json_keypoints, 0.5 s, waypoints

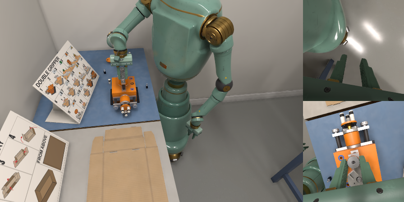R 412 -40 988, 11 19 -98, 85 -52 0, 26. L 74 282 483, 0 0 -100, 2 100 0, 30. Base. Camera 833 674 1638, -47 -52 -71, -77 64 3
{"right": {"points": [398.5, -62.7, 1104.7, 392.5, -28.5, 987.6, 431.5, -52.3, 987.6]}, "left": {"points": [73.8, 282.3, 602.8, 73.9, 307.2, 482.8, 73.1, 257.7, 482.7]}, "base": [0.0, 0.0, 0.000]}

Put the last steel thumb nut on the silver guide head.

{"right": {"points": [397.8, -62.6, 1094.3, 403.4, -35.7, 977.0, 420.5, -46.4, 977.1]}, "left": {"points": [73.5, 282.3, 602.8, 73.7, 307.2, 482.9, 72.9, 257.7, 482.8]}, "base": [0.1, 0.1, 0.000]}
